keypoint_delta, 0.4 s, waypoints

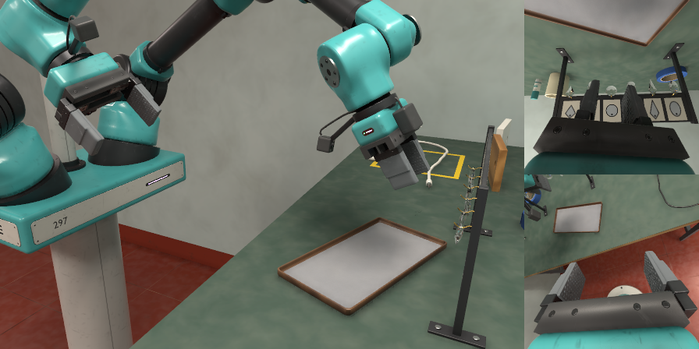R -193 143 596, 66 69 -28, -54 19 -82, 94. L 221 219 618, 48 84 -24, 61 -12 78, 38. Camera 377, 0 34 94, 100 0 0

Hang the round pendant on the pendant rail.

L471470546486502455474487465
